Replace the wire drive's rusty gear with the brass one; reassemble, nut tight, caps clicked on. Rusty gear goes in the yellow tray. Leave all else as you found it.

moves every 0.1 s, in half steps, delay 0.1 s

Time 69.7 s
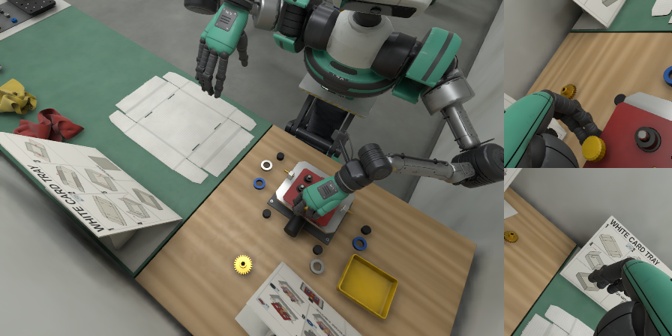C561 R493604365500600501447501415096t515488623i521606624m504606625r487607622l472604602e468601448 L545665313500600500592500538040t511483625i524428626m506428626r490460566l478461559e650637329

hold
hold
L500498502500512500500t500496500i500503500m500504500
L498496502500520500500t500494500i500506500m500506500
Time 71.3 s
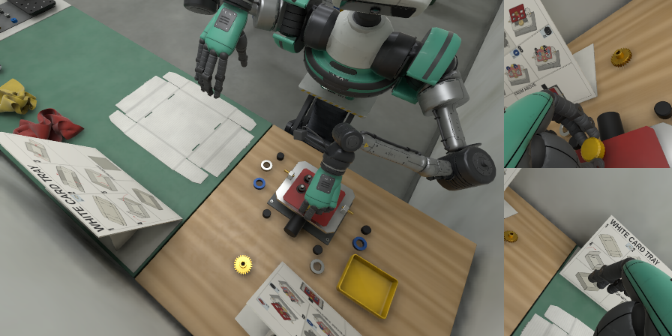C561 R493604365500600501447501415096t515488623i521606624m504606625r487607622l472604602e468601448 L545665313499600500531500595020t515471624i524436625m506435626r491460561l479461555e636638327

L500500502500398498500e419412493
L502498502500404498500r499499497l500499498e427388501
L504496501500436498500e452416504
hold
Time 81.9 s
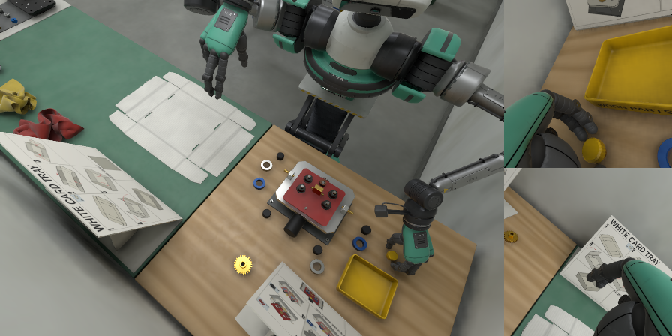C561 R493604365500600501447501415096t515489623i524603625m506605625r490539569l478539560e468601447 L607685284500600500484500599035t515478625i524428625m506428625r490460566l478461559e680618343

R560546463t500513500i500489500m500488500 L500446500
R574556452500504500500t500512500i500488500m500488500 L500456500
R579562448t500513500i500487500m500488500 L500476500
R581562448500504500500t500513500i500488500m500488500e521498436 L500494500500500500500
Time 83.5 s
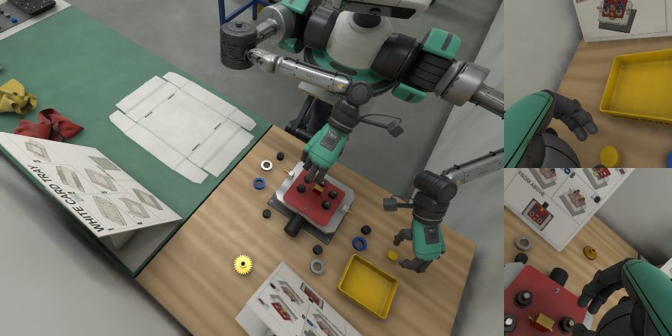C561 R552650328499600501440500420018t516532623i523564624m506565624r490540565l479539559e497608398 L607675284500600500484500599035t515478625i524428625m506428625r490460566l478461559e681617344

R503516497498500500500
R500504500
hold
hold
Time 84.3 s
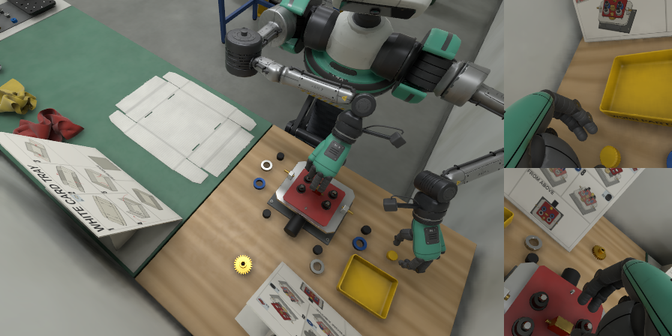C561 R555656326500600500440500420026t515526624i523568625m506568626r490540566l479539560e499610396 L607674284500600500484500599035t515478625i524428625m506428625r490460566l478461559e681617344

R504548501t500503500i500498500m500497500
R502544502t500506500i500496500m500495500e500514498
R500530502i500496500m500494500
R500516502t500505500i500496500m500494500
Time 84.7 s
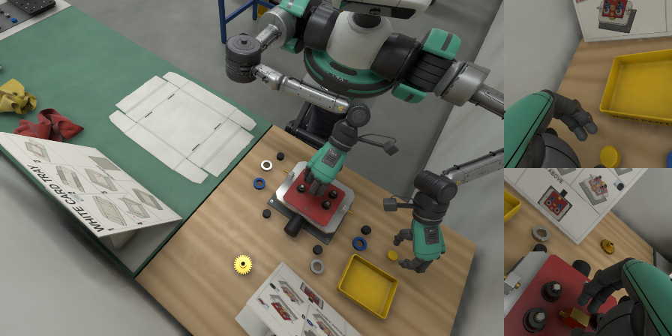C561 R556665327500600500441500419022t515529624i523566625m506565626r490540566l479539560e499614395 L607675284500600500484500599035t515478625i524428625m506428625r490460566l478461559e681617344

R500504500t500504500i500496500m500499499
Rt500504500i500496500m500500499
Rt500504500i500495500
Rt500502500i501500500
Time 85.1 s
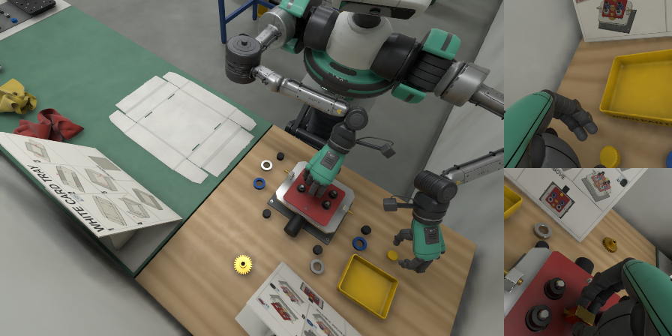C561 R556667327500600500441500419013t515534624i523562625m506562625r490540566l479539560e499615395 L607674284500600500484500599035t515478625i524428625m506428625r490460566l478461559e681617344

Rt501507498i499496499m500496499r500500499l500500499
Rt502515494i499492497m500493497r500500497l501500497
Rt502520492i498489496m500490496
Ri498489496r500500497l501501497
Rt502519492i498489496r500500497l501501497
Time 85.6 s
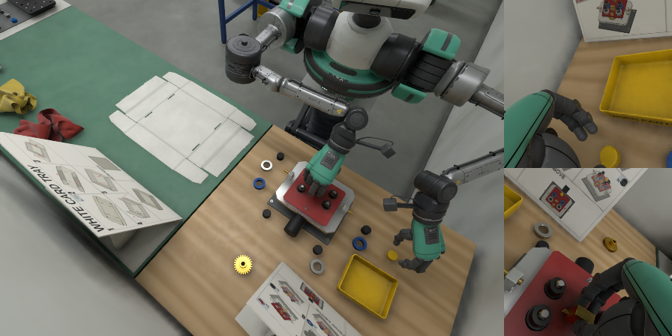C561 R556667327500600500441500419009t515537624i524561625m506561625r490540563l479539557e499615395 L607675284500600500484500599035t515478625i524428625m506428625r490460566l478461559e681617344

hold
Rr500500497l500500498
hold
Rr500501497l500500498
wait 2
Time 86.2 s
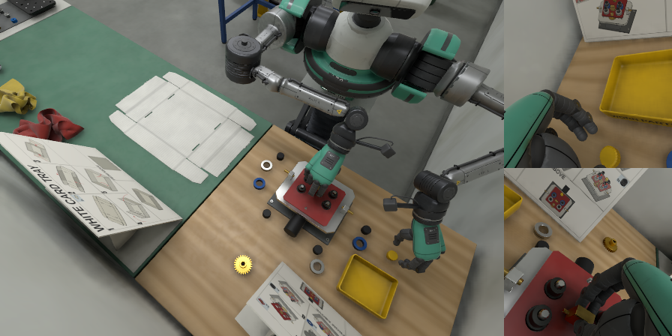C561 R556667327500600500441500419009t515537624i524560625m507561625r490540559l479540553e499615395 L607674284500600500484500599035t515478625i524428625m506428625r490460566l478461559e681617344

R500486500r500501498l500501499
R500476502
R500470502
R503466503t502518494i498488496m499490496r499501499l500501499
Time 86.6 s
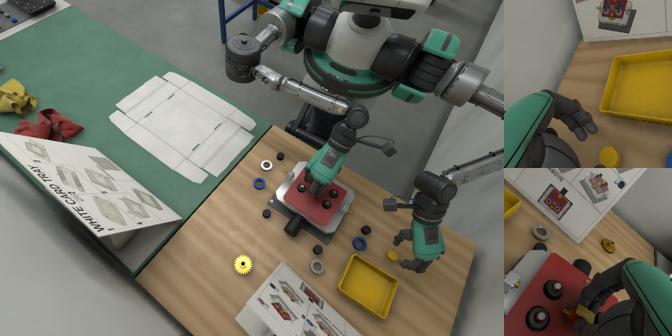C561 R555665327500600500441500419009t515538623i524561625m507562625r490542557l478541552e499614395 L607675284500600500484500599035t515478625i524428625m506428625r490460566l478461559e681617344

R503458503
R495454507 L498496502t500496500i500502500m500503500
R468462523 L492490510500506500500t500496499i500501500m500502499
R438474546e439488548 L480480521500516500500t501491499i499503500m500504499r500500498l500500499
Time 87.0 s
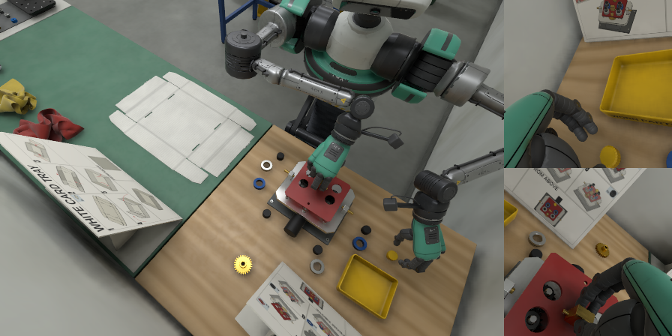C561 R555657328500600500441500419009t515537624i524561625m506561625r490542556l478542551e499612396 L607674284500600500484500599032t515476625i524429625m506429625r490460566l478461559e681617344

R415486561e420490568 L467466536500526500500t500499500i500503500m500502500r499500500l501500500
R408492569 L457456546500534500500t500496499i500502500m500502500r500500499
R409496571 L452452551500538500500t499503500r500500501l500500501
R410496568 L450450552500540500500
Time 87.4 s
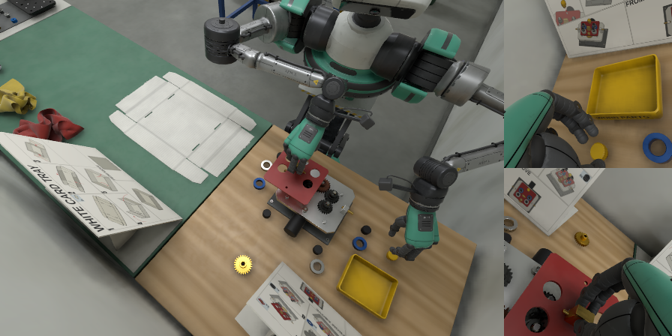C561 R538655340500600500441500419009t515537624i524561625m506561625r490542556l478542551e485610408 L600667291500600500503500600025t515472624i524432625m506432625r490460566l479461559e682616345

R408494567e434506602 L448452554500542502500
R408490567e441506609 L448458554500542502500
R410486568e452502612 L448466554500540502500
R417486563 L450474554500540500500
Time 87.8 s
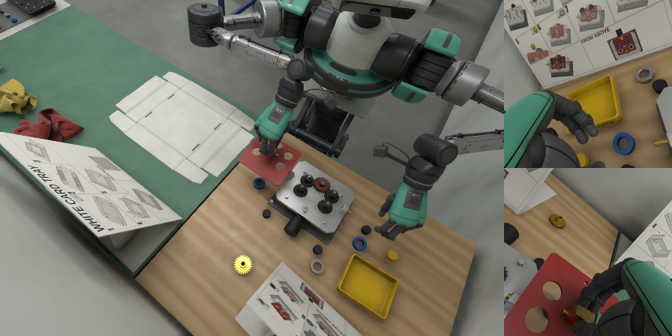C561 R520654353500600500441500419009t515537624i524561625m506561625r490542556l478542551e471612428 L590659302500600500531500595027t515474624i524432625m506432625r490460566l478461560e682615345

R433488549 L452482553502540500500
R454492534 L454488551502540500500
R477494517 L452494551500540502500
L452498551500540502500
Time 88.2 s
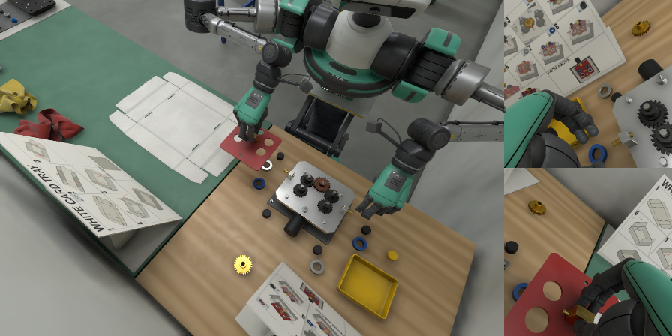C561 R507652362500600500441500419009t515537624i524561625m506561625r490542556l478542551e466613446 L580655313501600500556500583027t515474624i524432625m506432625r490460566l478461560e679612343

L452500551500540502500
L450500554502540502500
L450500554500540502500e472480485
L452498551500540502500
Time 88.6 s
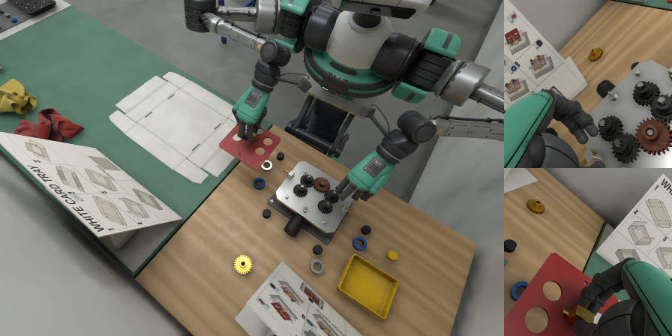C561 R507652362500600500441500419009t515537624i524561625m506561625r490542556l478542551e466614447 L569655323500600500577500564027t515474624i524432625m506432625r490460566l478461560e675610340

L455502548500540500500
L460510543500536500500
L473528528500522502500
L489536515
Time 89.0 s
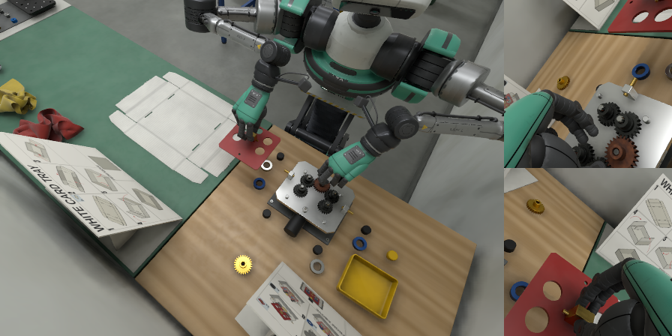C561 R507652362500600500441500419009t515537624i524561625m506561625r490542556l478542551e466614447 L561657332501600499591500541027t515474624i524432625m506432625r490460566l478461560e669607337

L499528504
hold
L502502500500500500500
hold
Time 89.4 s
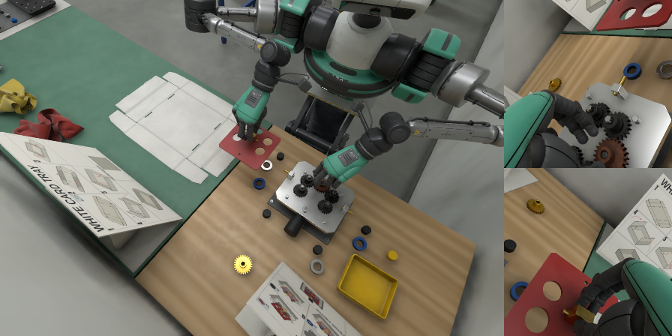C561 R507652362500600500441500419009t515537624i524561625m506561625r490542556l478542551e466614447 L560662333500600500592500540027t515474624i524432625m506432625r490460566l478461560e668608336

hold
L500518500
L500536500t500499500i500502500m500502500
L500542500t500496500i500504500m500504500
L500534500i500504500
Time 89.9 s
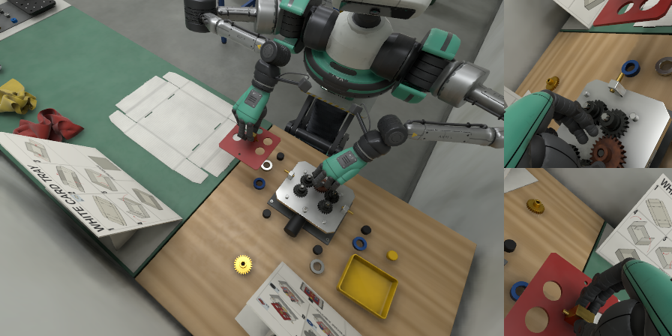C561 R507652362500600500441500419009t515537624i524561625m506561625r490542556l478542551e466614447 L560665333500600500592500540027t515474624i524432625m506433625r490460566l478461560e667609335

L500520500i500504500m500504500
Lt500497500i500504500m500504500
Lt500497500i500504500m500504500
Li500505500m500504500
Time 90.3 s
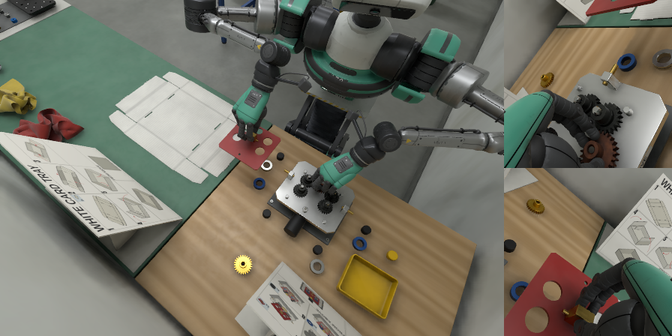C561 R507652362500600500441500419009t515537624i524561625m506561625r490542556l478542551e466614447 L560670333500600500592500540018t515470624i524437625m506438625r490460566l478461560e667611335

Rm499489495r500501500 Lt500501500i500505500m500499500
Li500505500m500499500
Lt500496499i500501499m500502499l501500499
L502500502t501490497i499503498m500506498r500500497l501500498
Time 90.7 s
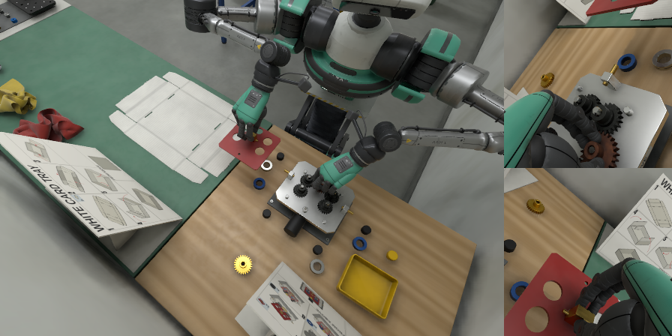C561 R507652362500600500441500419009t515537624i524561625m506561625r490543556l478542551e466614447 L559670333500600500592500540015t515470624i524442626m506439625r490460566l478461560e667611335

Lt501486496i498505497m499507497l501500497
Lt501489497m499506498r500500497
Lr500500497l501500497
L500492500i499506498r500500497e497492503
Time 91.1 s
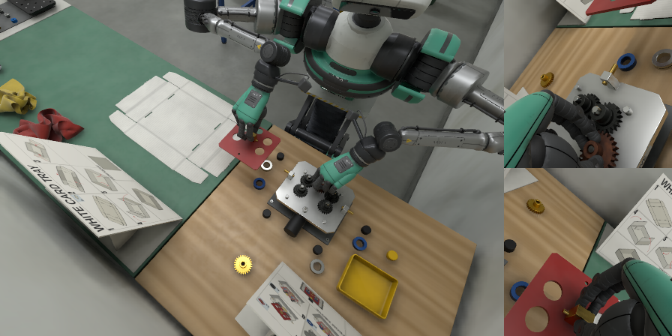C561 R507652362500600500441500419009t515537624i524561625m506561625r490543556l478542551e466614447 L560670333500600500592500540012t515468623i523441625m506441625r490460563l479461557e667611335

L500482500r500500497l500500498e498488502
L500472500t501489497r500500497l500500498e503488503
R500496502 L500468502l500500498e503490503
L500460500r500499497l500499498
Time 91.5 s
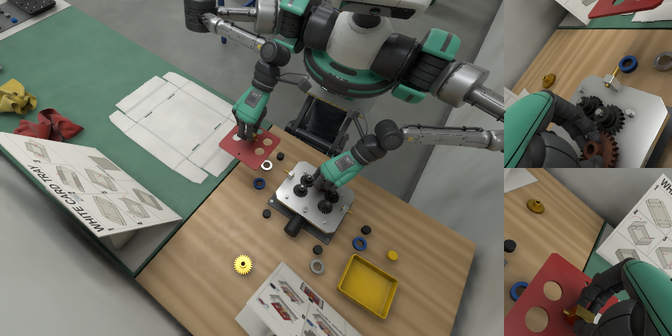C561 R507652362500600500441500419009t515537624i524561625m506561625r490543556l478542551e466614447 L560667333500600500592500540011t515468624i523441625m506441625r490460560l479461554e667609335

L500448500t501487496i499507498m500507497l500499498
L500440500t501486496i499508498
L500442502m500508497r499499499l500499499
L500456502t501486496i498508497
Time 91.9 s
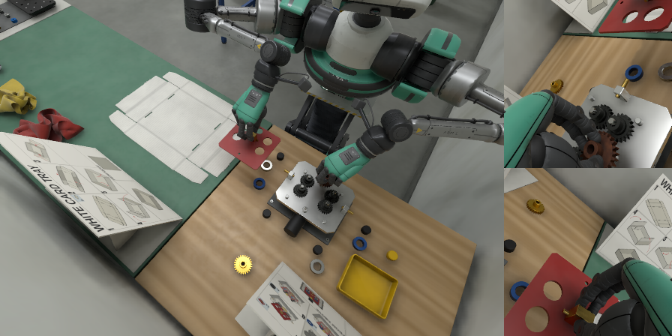C561 R507652362500600500441500419009t515537624i524561625m506561625r490543556l478542551e466613447 L560658333500600500592500540011t515467624i524442625m506441625r490459557l479460552e668607336

Lr500498499l500499499
L500494500
hold
hold
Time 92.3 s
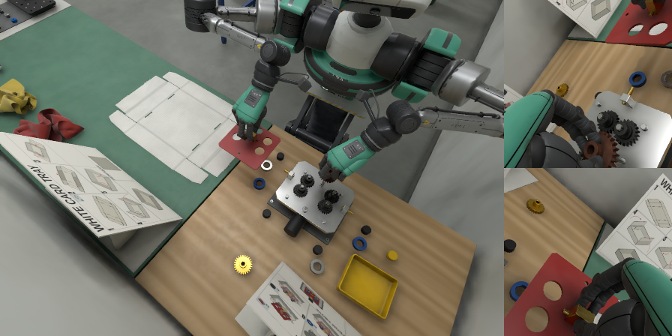C561 R507652362500600500441500419009t515537624i524561625m506561625r490543556l478542551e466614447 L560652333500600500592500540011t515468624i523442625m506442625r490458556l478459551e668606336

hold
B500494494
B499483484
B498470472
B497460461
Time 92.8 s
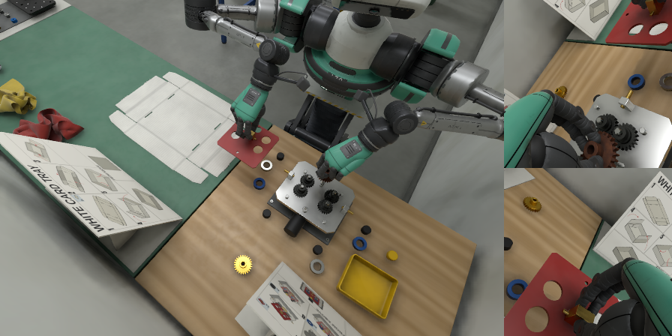C561 R505651364499600501440500420009t515537624i524561625m506561625r490543556l478542551e464613451 L557653334499600500592500538011t515468624i523442625m506442625r490457556l478459551e663606337

B496451452
L497496505 B496444447
B495441444
B495442444
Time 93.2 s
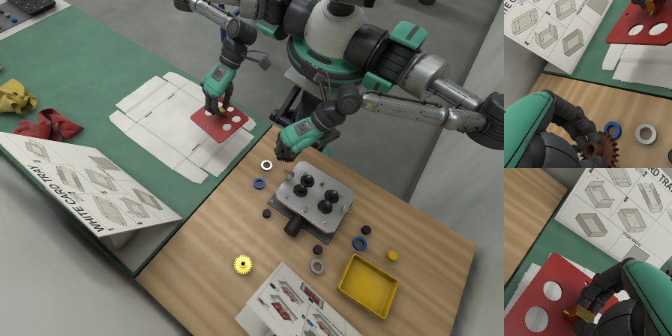C561 R480652388500600500430500429009t515537624i524561625m506561625r490543556l478542551e451613478 L528653352500600500596500527011t515468624i523442625m506442625r490457556l478459551e635606340

Lt501485495m500507496r499499500 B495445446
B496450452
B497459460
B498470471
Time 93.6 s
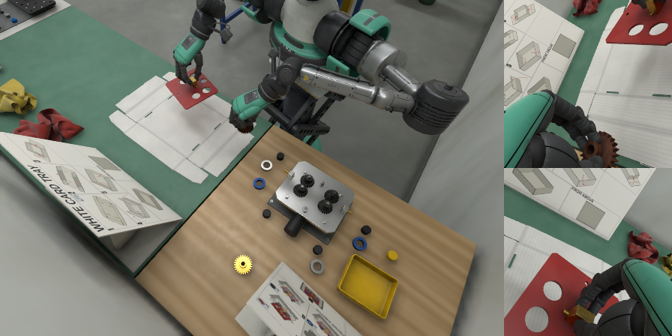C561 R456652420500600500420500440009t515537624i524561625m506561625r490543556l478542551e441614513 L498652377500600500599500512011t514467624i523442625m506441625r490457556l478459551e603606349

B499482482
hold
hold
hold
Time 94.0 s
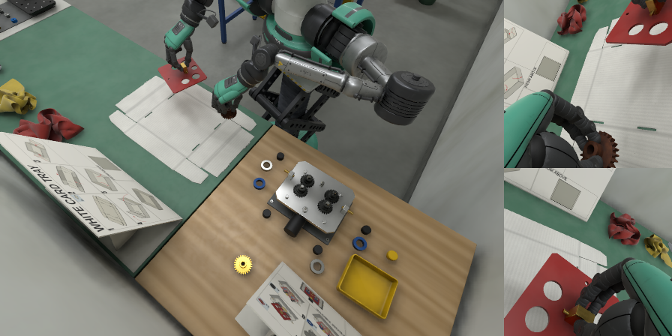C561 R448652433500600500417500445009t515537624i524561625m506561625r490543556l478542551e439614527 L488652388500600500600500506011t514467624i523442625m506441625r490457556l478459551e590606353

hold
hold
L510498490500492500500
L524500470500484500500
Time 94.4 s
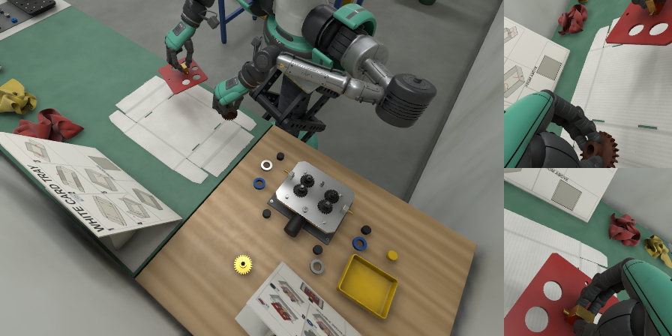C561 R449652432500600500417500444009t515537624i524561625m506561625r490543556l478542551e439614526 L488652387500600500600500506011t514467624i523442625m506441625r490457556l478459551e591606353

L542502448500472500500
L552502438500464500500
L557502431500460500500t501485495i499507498m500508496
L558502428500458498500
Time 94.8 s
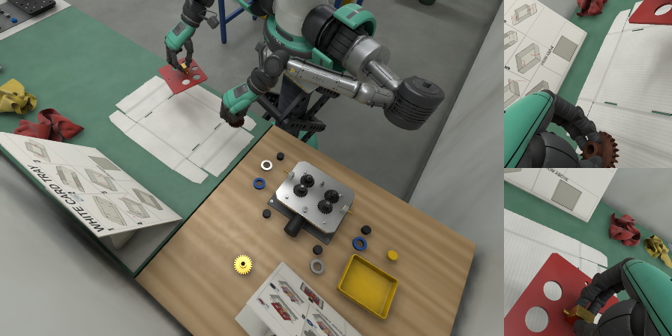C561 R449652432500600500417500444009t515537624i524561625m506561625r490543556l478542551e439614526 L495653378500600500597500524011t514467624i523442625m506441625r490457556l478459551e600610354

L558504428500458498500
L558504428498458498500
L558502426498458498500
L560502426500458498500
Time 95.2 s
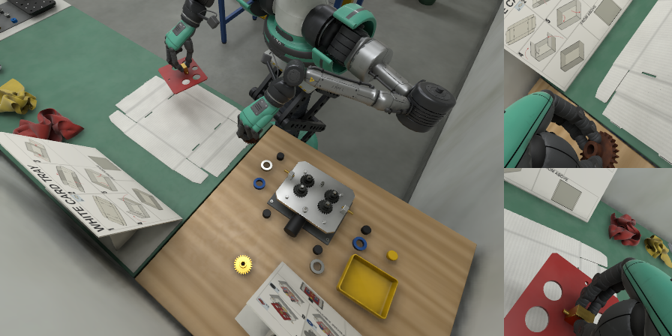C561 R449652432500600500417500444009t515537624i524561625m506561625r490543556l478542551e439614526 L507654363500600500586500550011t514467624i524442625m506441625r490457556l478459551e612617359

L560502426500458498500
Rt501518493i498488495 L558502428500458498500
L558500428498458498500
L558502426498458500500e525522521
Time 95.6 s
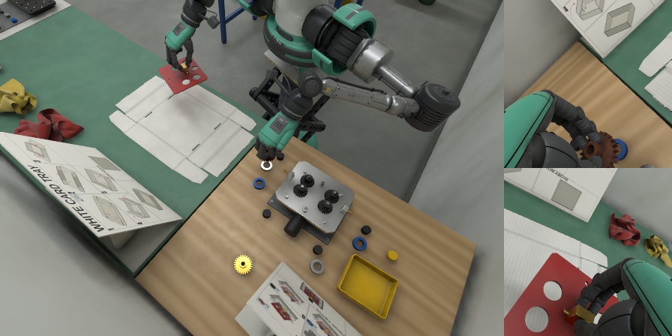C561 R449652432500600500417500444009t515537624i524561625m506561625r490543556l478542551e439614526 L519655349500600500568500573011t514467624i524442625m506441625r490457556l478459551e620622364

L558500426500458500500e520522518
L558500426500458498500e517518513
L558498426500458498500e512508510
L558500428500458498500e510508508
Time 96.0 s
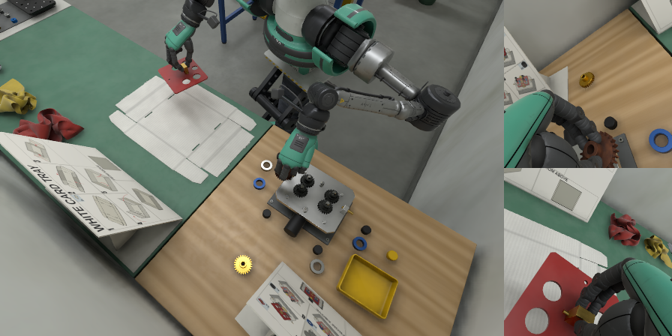C561 R449651432500600500417500444009t514537624i524560625m506561625r490543556l478542551e439613526 L530655334499600500544500590011t514467624i524442625m506441625r490457556l478459551e625626367

L558498428500458498500t503485495
L558498426498458498500
L558498426498458498500
L558498428498458498500
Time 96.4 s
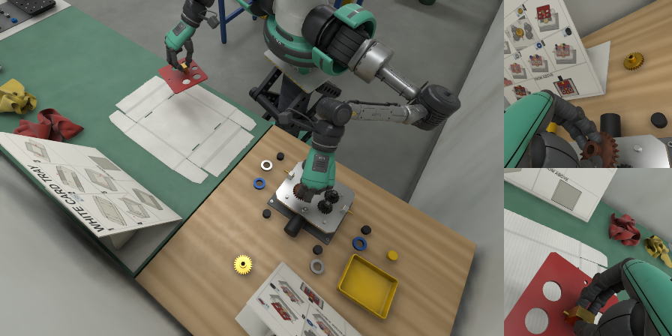C561 R449652432500600500417500444009t514537624i524560625m506561625r490543556l478542551e439614526 L542655319500600501516500599011t514467624i524442625m506441625r490457556l478459551e626627368

L558498428500458498500
L558498428500458500500
L558498426500460500500
L558498426498460498500
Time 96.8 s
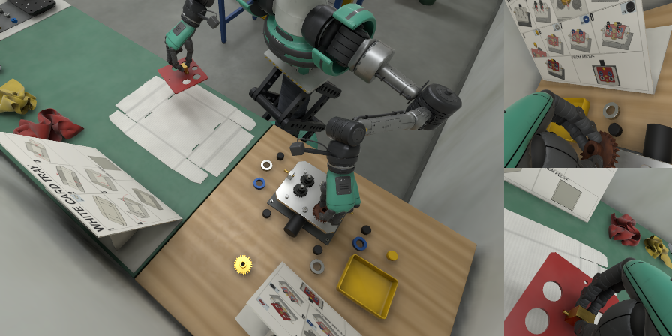C561 R449652432500600500417500444009t514537624i524560625m506561625r490543556l478542551e439614526 L554655304500600501486499599011t514467624i524442625m506441625r490457556l478459551e625626368

L558500428498458498500
L558504428498458498500
L556512429498458498500
Rt503518493i498489496 L558522428498458498500
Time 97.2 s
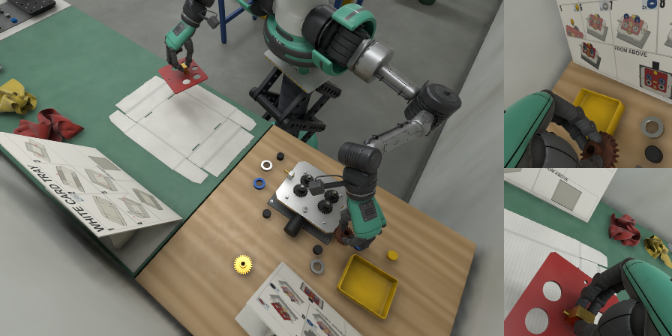C561 R449652432500600500417500444009t514537624i524560625m506561625r490543556l478542551e439614526 L566656289500600501458499591011t514467624i524442625m506441625r490457556l478459551e622623365

L560536428500458498500
L560548426500458500500
L556556429498458500500
L552558436496462499500e447484472
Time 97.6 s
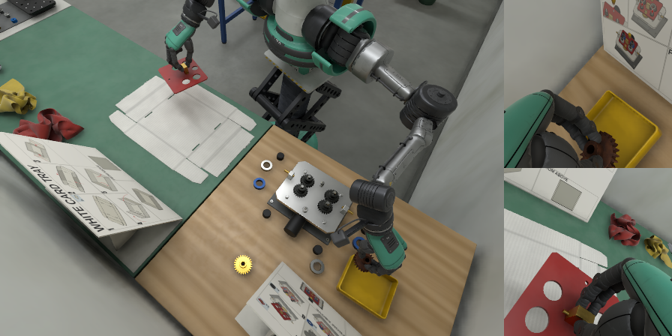C561 R449652432500600500417500444009t515537624i523560625m506560625r490543556l478542551e439614526 L578663275500600502434499575011t515467624i524442625m506441625r490457556l478459551e615621360

L534554458498476498500e459488478
L516546480498490498500
L505530495
hold
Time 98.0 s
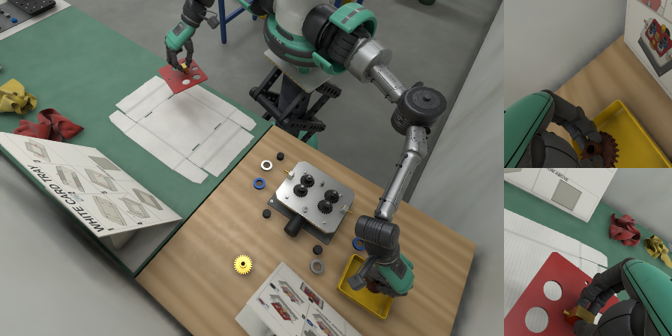C561 R449652432500600501417500444009t515537624i523560625m506560625r490543556l478542551e439613526 L585674265500600501421500561011t515467624i524442625m506441625r490457556l478459551e606619356

L500498500
hold
hold
L497510503
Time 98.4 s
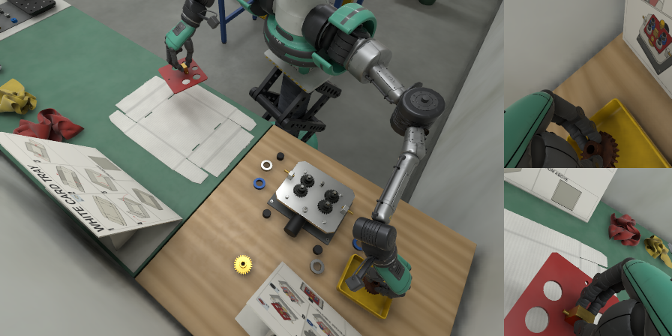C561 R449652432500600500417500444009t515537624i523560625m506560625r490543556l478542551e439613526 L585675265500600500421500561011t515467624i524442625m506441625r490457556l478459551e606619356

L495524503
L495538503
L498540500t501489497i499505498m500507497
L500534500t500496499i500502499m500502499
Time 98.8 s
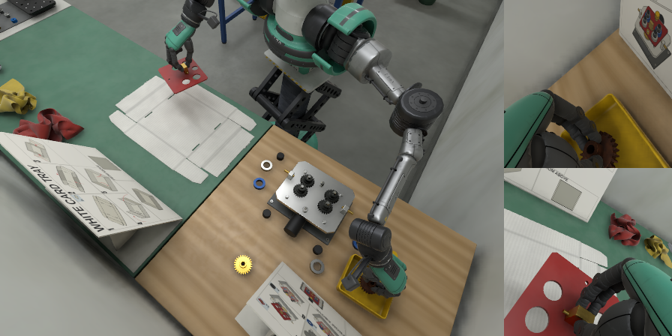C561 R449652432500600500417500444009t515537624i523560625m506560625r490543556l478542551e439613526 L584680265500600500421500561011t515467624i524442625m506441625r490457556l478459551e606620356

L500522500t500501500i500499500m500499500
L500510502t500501500
Lt500502500i500498500m500498500
Lt500502500i500497500m500498500
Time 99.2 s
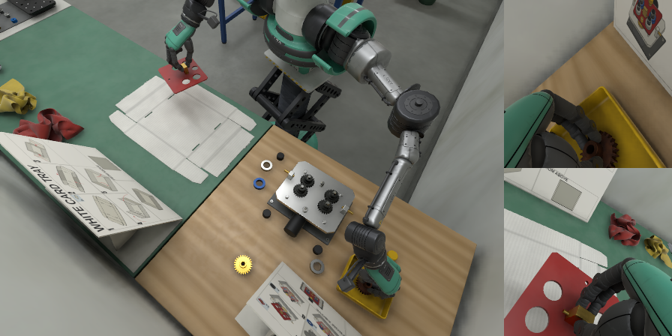C561 R449651432500600500417500444009t515537624i523560625m506560625r490543556l478542551e439613526 L584685265500600500421500561013t514469624i524441625m506439625r490457556l478459551e604621355

Lt500506500i500492500m500494500r500501501l500501501
Lt501508500i500490500m500493500r500500503
Lt501509501i499490500m500495500r500501504l500501504
L500494500t501504501i499492501r501503505
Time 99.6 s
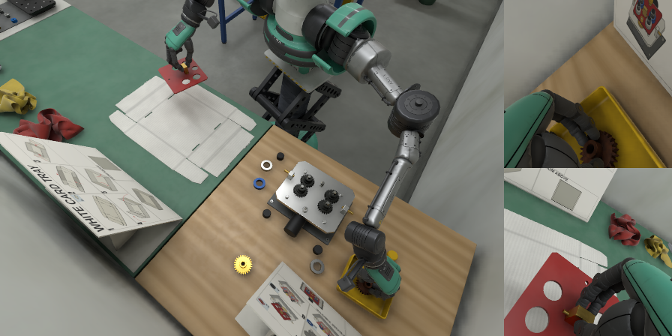C561 R449652432500600500417500444009t515537624i523560625m506560625r490543556l478542551e439613526 L584685265500600500421500561023t514473624i524436625m506434625r490457557l478459551e605621355

L500474500t500499501r500502506l501501506
L492448502t500497500i500500501
L475424509i501503500r500500502l501501504
L448420517500502500500i501504500r500500502
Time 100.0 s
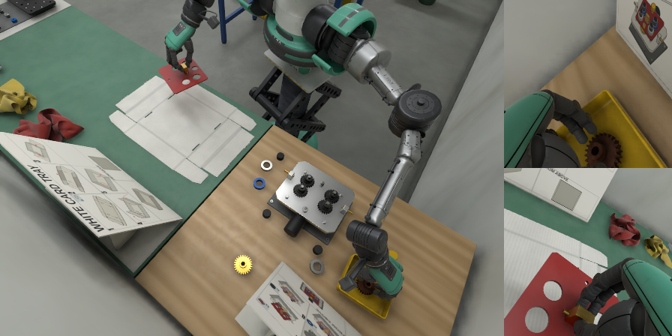C561 R449652432500600500417500444009t515537624i523560625m506560625r490543556l478542551e439613526 L584680265500600500421500561031t515475625i523428626m506432625r490460564l478461557e605620355

L418438526500506500500
Re500500498 L396460532500508500500e467478489
L387472534502508500500e457478489
L387470534502506500500e448476487
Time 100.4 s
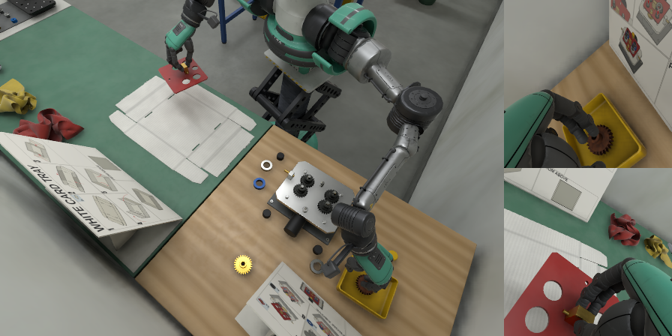C561 R449652432500600500417500444009t515537624i523560625m506560625r490543556l478542551e439613526 L569668270500600500423500564028t515474624i524432626m506432625r490460566l479461559e602617354

L387472536502506502500e444478487
L389470536500506502500
L389470536500508500500
L387470536500508500500
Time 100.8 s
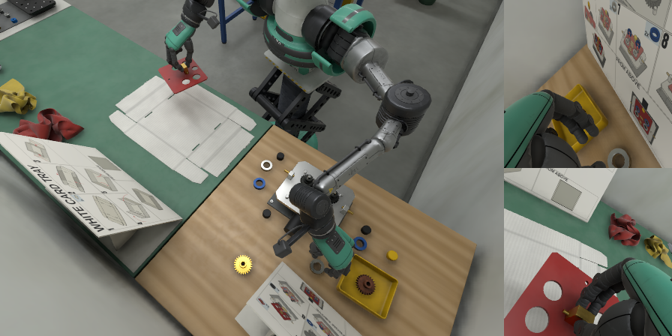C561 R449652432500600500417500444009t515537624i523560625m506560625r490543556l478542551e439614526 L546662277500600500426500567028t515474624i524432626m506432625r490460566l479461559e591612352

Rt502518493m500489494 L389472534500508500500
L390480530500510500500
L396498520500514500500e421490504
L405520506500522502500e427496505
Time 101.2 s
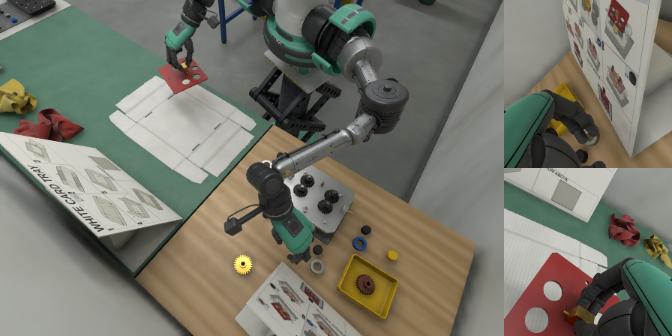C561 R449652432500600500417500444009t515536624i523560625m506560625r490543556l478542551e439614526 L524657284501600500430500572028t515474624i524432626m506432625r490460566l479461559e576609351

L424542490500532502500
L440560478500538500500
L450570468500540500500
L461570469498536500500
